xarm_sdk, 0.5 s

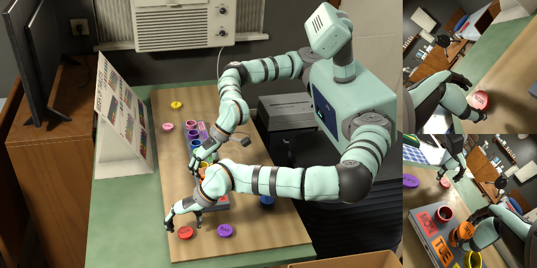R 574 155 79, 0 0 -100, 97 26 0, 37, tips 13 15 105, 18 64 105, 3 64 105. L 659 325 47, 0 0 -100, -100 9 0, 58, tips 13 -4 105, 18 -75 106, 4 -75 105. Base. Camera 734 1069 871, -13 -81 -57, -99 17 -1
right.set_servo_cartesian([574.0, 155.0, 78.9, -180.0, -0.2, 105.0])
right.set_gripper_position(388)
right.move_thumb(12.6, 14.5, 104.6)
right.move_index(17.9, 63.8, 105.2)
right.move_middle(3.2, 64.1, 104.8)
left.set_servo_cartesian([659.4, 325.3, 47.3, -179.9, 0.0, -95.3])
left.set_gripper_position(613)
left.move_thumb(12.9, -4.0, 104.8)
left.move_index(18.1, -74.7, 105.5)
left.move_middle(3.5, -74.8, 105.3)
base.move(0.0, 0.0, 0.0)

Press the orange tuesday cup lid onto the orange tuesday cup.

right.set_servo_cartesian([573.9, 155.0, 75.4, -180.1, -0.3, 105.0])
right.set_gripper_position(235)
right.move_thumb(13.8, 24.7, 102.4)
right.move_index(17.1, 56.6, 104.1)
right.move_middle(3.5, 60.2, 103.9)
left.set_servo_cartesian([659.0, 325.9, 47.1, -179.9, 0.0, -95.3])
left.set_gripper_position(618)
left.move_thumb(13.0, -3.3, 104.8)
left.move_index(18.1, -74.9, 105.5)
left.move_middle(3.6, -75.3, 105.3)
